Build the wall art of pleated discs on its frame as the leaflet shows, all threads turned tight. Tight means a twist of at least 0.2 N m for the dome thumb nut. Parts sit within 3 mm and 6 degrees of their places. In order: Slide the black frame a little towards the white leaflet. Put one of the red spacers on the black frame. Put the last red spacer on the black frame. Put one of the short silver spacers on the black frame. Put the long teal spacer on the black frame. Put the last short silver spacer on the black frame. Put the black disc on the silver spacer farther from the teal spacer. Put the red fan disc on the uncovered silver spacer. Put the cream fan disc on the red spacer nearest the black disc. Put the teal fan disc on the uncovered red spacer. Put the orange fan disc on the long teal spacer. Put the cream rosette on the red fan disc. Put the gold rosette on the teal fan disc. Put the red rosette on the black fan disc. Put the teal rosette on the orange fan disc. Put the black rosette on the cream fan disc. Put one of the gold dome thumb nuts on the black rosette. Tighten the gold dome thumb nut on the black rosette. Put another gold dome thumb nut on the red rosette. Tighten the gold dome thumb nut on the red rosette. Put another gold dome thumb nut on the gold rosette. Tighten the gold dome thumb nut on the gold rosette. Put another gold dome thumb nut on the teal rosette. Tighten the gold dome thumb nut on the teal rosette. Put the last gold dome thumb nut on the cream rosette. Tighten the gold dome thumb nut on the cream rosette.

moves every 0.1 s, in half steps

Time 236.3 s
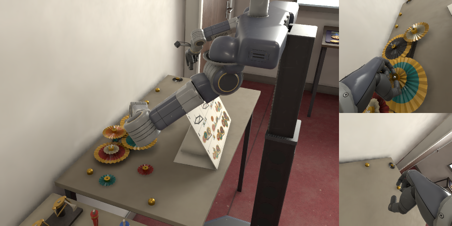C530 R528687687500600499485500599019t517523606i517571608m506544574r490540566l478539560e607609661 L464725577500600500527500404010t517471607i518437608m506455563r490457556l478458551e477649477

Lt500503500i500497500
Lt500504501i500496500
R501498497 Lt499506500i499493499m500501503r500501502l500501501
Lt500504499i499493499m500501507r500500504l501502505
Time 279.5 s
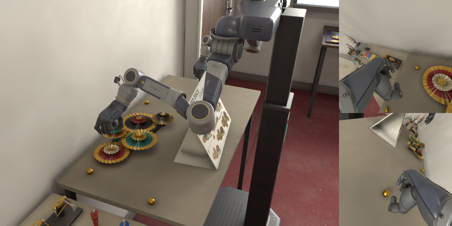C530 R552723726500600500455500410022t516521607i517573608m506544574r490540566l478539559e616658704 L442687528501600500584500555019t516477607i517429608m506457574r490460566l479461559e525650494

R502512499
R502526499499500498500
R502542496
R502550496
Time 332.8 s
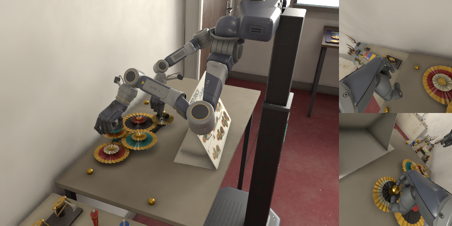C530 R490722622500600501500501400019t516523606i517570608m506544568r490540562l479539555e547647694 L442687528501600500584500555019t516477607i517429608m506457574r490460566l479461559e525650494

R505500497500396500500m500500506r500500502e431486421
R505498497500392500500r500500502l500500503
R503496498500402500500r500500502
R504498499500442500500r500500502
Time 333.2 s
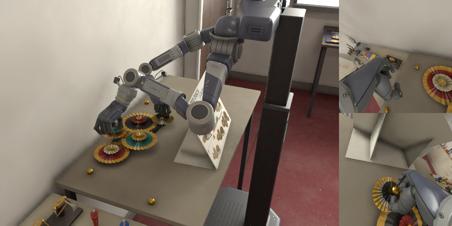C530 R491722621500600500567500426019t517523606i517570608m506544574r490540564l478539559e533644675 L442687527501600500584499555019t516477607i517429608m506457574r490460566l479461559e525650494

Rr500500502l500500501
R503500505500498500500
hold
hold
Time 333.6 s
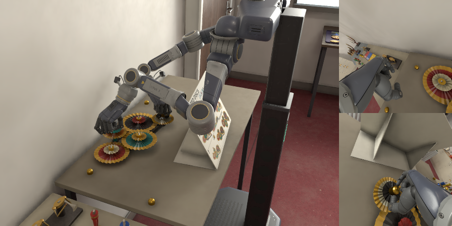C530 R491722621500600500570500428019t517523606i517570608m506544574r490540566l478539559e532644672 L442687528501600500584500555019t516477607i517429608m506457574r490460566l479461559e525650494

R504498499501502502500t501505500i500495500
R504498499501504502500t501510500i501492500
R504498502500506500500t500503499i500497499
R504498502500506500500t500503498i500497498m500500497r500500497l501501498e498494504
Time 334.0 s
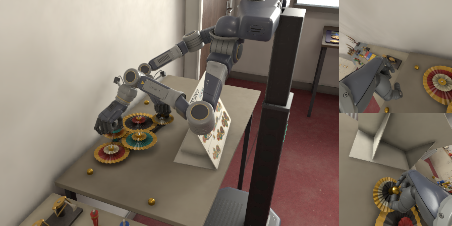C530 R491722621500600500567500426013t517527607i517566608m506544574r490540566l478539559e532644674 L442687528501600500584499555019t516477607i517429608m506457574r490460566l479461559e525650494

R504500502500506500500t501506497i501495496
R503498501500512500500m500500497r500500497l501501497
R503498501500546500500t501507498i501493498m500500497r500500497
R502498503498584501500t501507498m500500497l500500498e556522581
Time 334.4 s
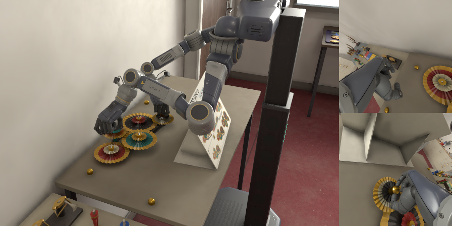C530 R491722621500600501546501411012t517528606i518565607m507544569r490541562l479540556e535644679 L442687527501600500584499555019t516477607i517429608m506457574r490460566l479461559e525650494

R503498505498602501500m500500497r500500497l500500498
R503500505500602500500m500500497l500500498e567512576
R502500503500590500500i501493497m500500497r500501497l500501498
R504500502498576501500m500500497l500501498e536490543
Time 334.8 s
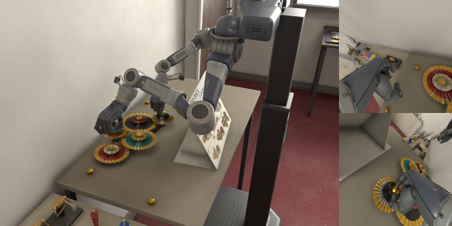C530 R491722622500600500477500403011t516528606i517565607m507544566r490541559l479541554e548647695 L442687528501600500584499555019t516477607i517429608m506457574r490460566l479461559e525650494

R504500502498570501500
R504500502500566500500t502507497m500501498r499501498l500501498e523500521
R504500502500562500500e530524509
R506500501500562500500
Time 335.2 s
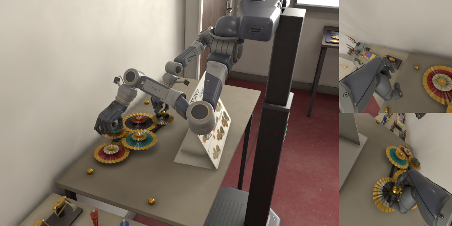C530 R491722623500600500433500425012t517529606i517565607m507545563r490542556l478542552e554647700 L442687528501600500584499555019t516477607i517429608m506457574r490460566l479461559e525650494

R503500501500554500500
R503498501501530502500
hold
hold
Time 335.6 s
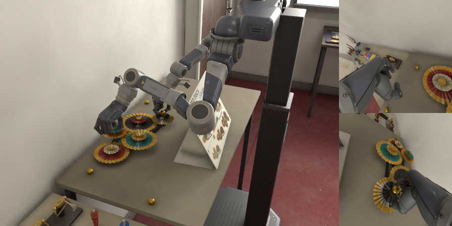C530 R491722623499600500420499439012t517529606i517565608m507545563r490542556l478542551e560654699 L442687528501600500584499555019t516477607i517429608m506457574r490460566l479461559e525650494

R500500500500498500500t501506498i501494498r500501499
R502500499500492500500t500502499i500497499
R502500499502470499500t500499500i500501500r500499500
R502500499502448499500t500498500i500502500r500499501
